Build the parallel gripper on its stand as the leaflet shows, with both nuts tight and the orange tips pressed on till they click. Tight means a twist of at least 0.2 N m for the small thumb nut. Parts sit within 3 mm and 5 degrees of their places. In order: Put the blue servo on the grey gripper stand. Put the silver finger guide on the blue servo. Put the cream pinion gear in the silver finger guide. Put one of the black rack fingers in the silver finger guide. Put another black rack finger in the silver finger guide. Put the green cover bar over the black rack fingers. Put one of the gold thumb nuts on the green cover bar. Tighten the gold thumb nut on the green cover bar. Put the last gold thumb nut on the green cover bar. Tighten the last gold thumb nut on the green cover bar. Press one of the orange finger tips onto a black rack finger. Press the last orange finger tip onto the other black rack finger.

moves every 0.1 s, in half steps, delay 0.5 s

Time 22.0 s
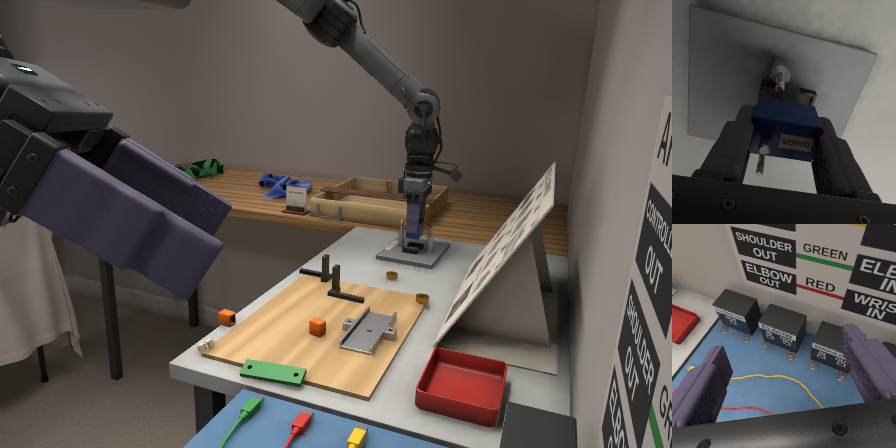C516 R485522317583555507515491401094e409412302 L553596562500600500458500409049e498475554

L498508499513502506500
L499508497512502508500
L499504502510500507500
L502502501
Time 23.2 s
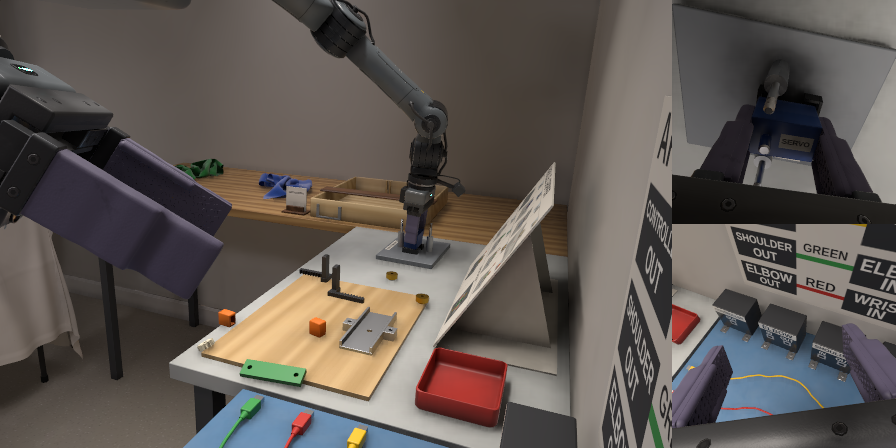C516 R485522317583555507515491401094e409412302 L553599561495599509457505410049e502479547

L499504502
L499504502
hold
hold
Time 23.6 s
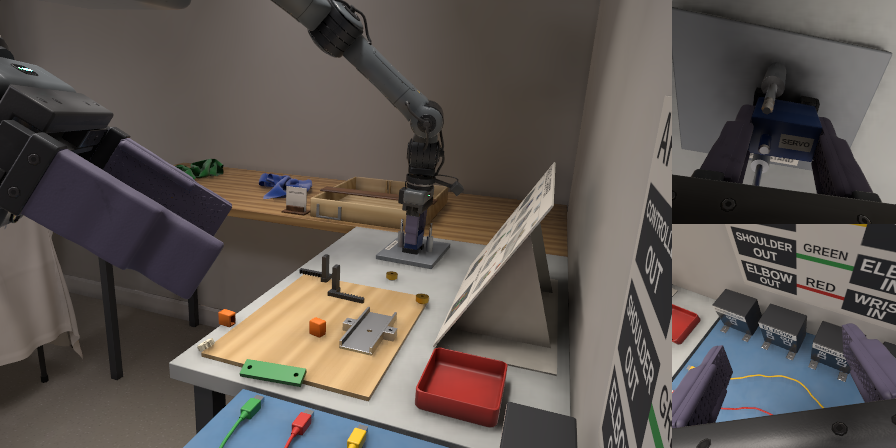C516 R485522317583555508515491401094e409412302 L553600561499600502457501410049e500478551

hold
hold
hold
L499500502
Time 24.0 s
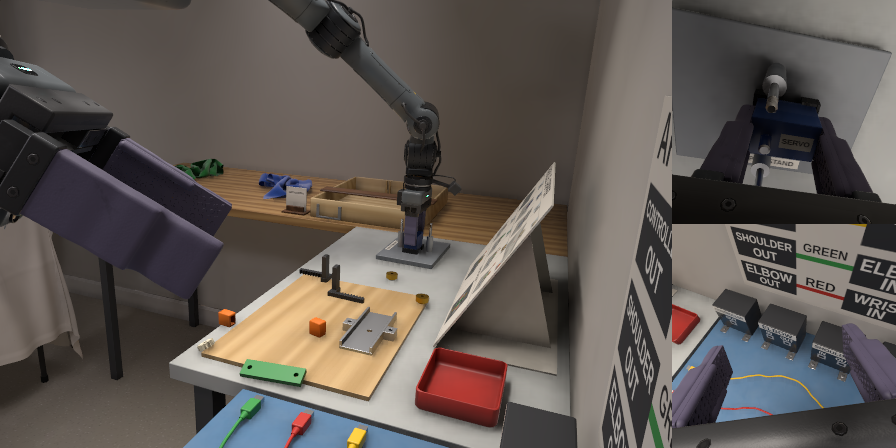C516 R485522317583555507515491401094e409412302 L552600561500600500457500410049e499479551

hold
hold
L499504502
L499506502
L499508502
L499506502502500501514
L499504502502500501513
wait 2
